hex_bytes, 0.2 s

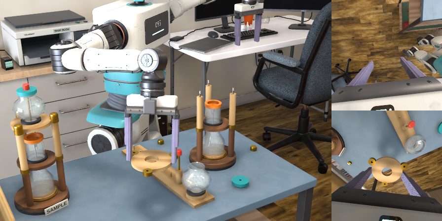R -51 595 1104, -4 97 -26, 99 0 -14, 110. L 352 521 2034, 0 100 1, -85 0 -53, 100. Base. Camera 779, -1 39 92, 100 2 0

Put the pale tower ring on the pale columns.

91C93C6CE7997EE65E35B80080080080080080038F800800800
